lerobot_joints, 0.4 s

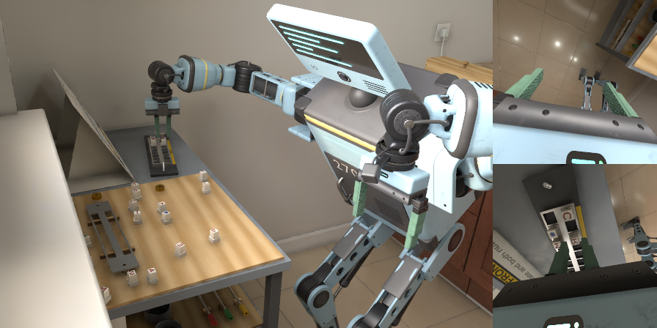R joints 123 94 -80 90 -90 97 -72, 394 -636 62, 1 0 -100, -93 37 -1, 24. L joints 16 127 39 113 128 -90 41, 420 323 229, 0 0 -100, 0 -100 0, 110. Torso joints 288. Base. Camera 1058 786 697, -52 -73 -43, -82 57 3
{"right_j1.pos": 123.0, "right_j2.pos": 94.1, "right_j3.pos": -80.4, "right_j4.pos": 90.2, "right_j5.pos": -89.6, "right_j6.pos": 97.3, "right_j7.pos": -71.9, "right_grip.pos": 22, "left_j1.pos": 16.3, "left_j2.pos": 126.9, "left_j3.pos": 39.0, "left_j4.pos": 112.6, "left_j5.pos": 128.1, "left_j6.pos": -89.8, "left_j7.pos": 41.0, "left_grip.pos": 100, "t1.pos": 287.6, "forward.pos": 0.0, "left.pos": 0.0, "turn_left.pos": 0.0}

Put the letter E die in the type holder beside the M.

{"right_j1.pos": 122.3, "right_j2.pos": 88.2, "right_j3.pos": -76.8, "right_j4.pos": 98.7, "right_j5.pos": -88.1, "right_j6.pos": 100.0, "right_j7.pos": -37.9, "right_grip.pos": 28, "left_j1.pos": 16.3, "left_j2.pos": 127.0, "left_j3.pos": 39.0, "left_j4.pos": 112.5, "left_j5.pos": 128.1, "left_j6.pos": -89.8, "left_j7.pos": 41.0, "left_grip.pos": 100, "t1.pos": 287.6, "forward.pos": 0.1, "left.pos": -0.2, "turn_left.pos": 0.0}
